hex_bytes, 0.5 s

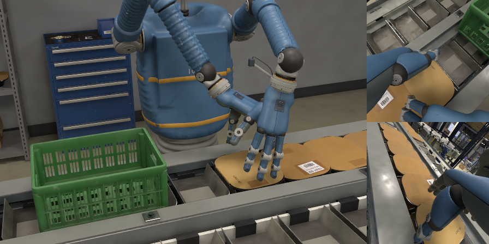R 242 753 1579, 12 99 -6, 88 -14 -45, 150, tips 26 -13 198, 37 162 200, 7 163 200, -22 164 194. L 223 691 1466, -32 78 53, 4 -55 83, 61, tips 113 -139 138, 56 -214 170, 10 -239 170, -37 -225 162. Camera 876, -1 39 92, 100 3 0

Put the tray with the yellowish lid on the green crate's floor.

7AE7FF8F280080080005C8008008008008008008008008008008008007A46FB8DC800800800998800800800800800800800800800800800800
